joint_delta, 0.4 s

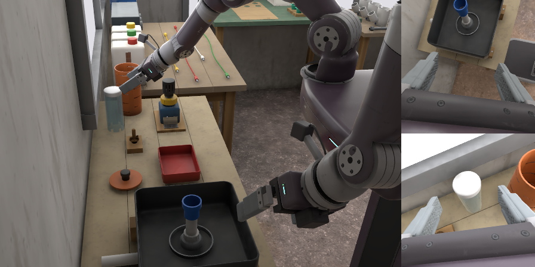R joints 44 46 46 51 117 26 41, 561 -556 159, 77 -20 -61, -25 -97 0, 94. L joints 39 17 15 132 63 43 -4, 338 239 268, 31 -52 -79, -95 -12 -29, 94. Torso joints 822. Base. Camera 548 732 729, -15 -84 -51, -99 16 2

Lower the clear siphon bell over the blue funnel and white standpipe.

R495524489484501495504494 L499500500500500500501500 B500500500
